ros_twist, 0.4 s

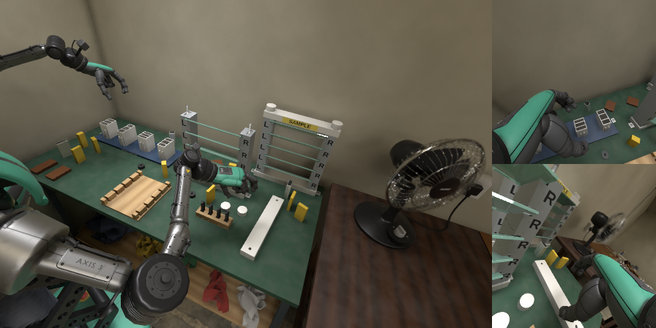R 578 -316 164, 29 -23 -93, 70 -61 37, 70, tips 14 4 124, 24 89 126, 6 89 125, -10 40 66, -22 39 60. L 518 300 318, 15 -42 -89, -94 -34 0, 65, tips 15 -6 124, 24 -86 125, 6 -87 125, -10 -41 66, -22 -39 59. Base. Camera 121 -642 721, 65 45 -62, 63 -77 10

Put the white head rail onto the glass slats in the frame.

right_twist: {linear: {x: 0.023, y: -0.104, z: -0.091}, angular: {x: 0.25, y: 0.25, z: -0.58}}
right_gripper: {position: 0.071}
right_thumb: {thumb_x: 0.000, thumb_y: 0.000, thumb_z: 0.000}
right_index: {index_x: 0.000, index_y: 0.000, index_z: 0.000}
right_middle: {middle_x: 0.000, middle_y: 0.000, middle_z: 0.000}
right_ring: {ring_x: 0.000, ring_y: 0.000, ring_z: 0.000}
right_little: {little_x: 0.000, little_y: 0.000, little_z: 0.000}
left_twist: {linear: {x: 0.000, y: 0.000, z: 0.000}, angular: {x: 0.00, y: 0.00, z: 0.00}}
left_gripper: {position: 0.066}
left_thumb: {thumb_x: 0.000, thumb_y: 0.000, thumb_z: 0.000}
left_index: {index_x: 0.000, index_y: 0.000, index_z: 0.000}
left_middle: {middle_x: 0.000, middle_y: 0.000, middle_z: 0.000}
left_ring: {ring_x: 0.000, ring_y: 0.000, ring_z: 0.000}
left_little: {little_x: 0.000, little_y: 0.000, little_z: 0.000}
cmd_vel: {linear: {x: 0.000, y: 0.000}, angular: {z: 0.000}}
